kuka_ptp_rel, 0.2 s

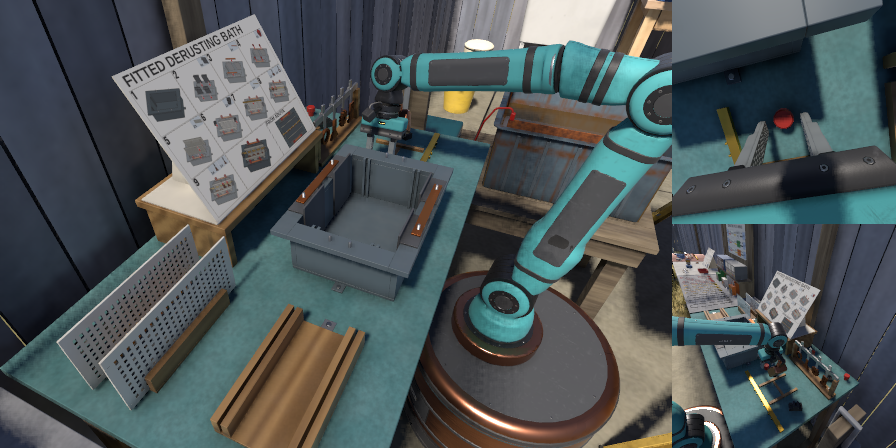R joints 3 -16 119 15 80 77, 479 33 47, -3 25 -97, 99 12 0, 46. Base. Camera 84 910 639, 39 -65 -65, -86 -52 0

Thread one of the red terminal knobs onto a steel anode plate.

PTP_REL {A1 -0.17, A2 0.11, A3 0.66, A4 0.05, A5 -0.78, A6 -0.04}
